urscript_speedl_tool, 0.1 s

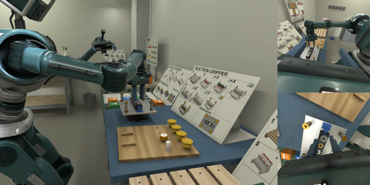R 0 264 884, 0 100 0, -72 0 -70, 38. L -200 36 1119, 30 22 -93, -95 14 -28, 110. Base. Camera 386, 0 26 97, 100 -1 0

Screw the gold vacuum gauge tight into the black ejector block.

speedl(in_tool([0.124, 0.053, -0.077, -0.01, 0.00, -1.07]), a=5) # right
rq_move(167) # right
speedl(in_tool([0.000, 0.000, 0.000, 0.00, 0.00, 0.00]), a=5) # left
rq_move(0) # left
set_base([0.000, 0.000, 0.00])
